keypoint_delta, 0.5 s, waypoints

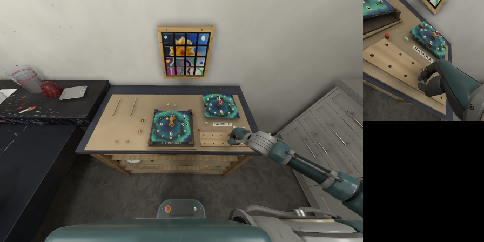R 284 609 302, 0 100 0, 1 0 100, 4, tips 15 37 124, 24 54 125, 6 57 125, -10 43 56, -22 42 51. Base. Head 0 54. Camera 1456, 0 81 59, 100 0 0

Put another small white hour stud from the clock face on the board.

R500509499500500505500499496t499510497i499497499m500492496r500499501l500500500 B500500500 E503500
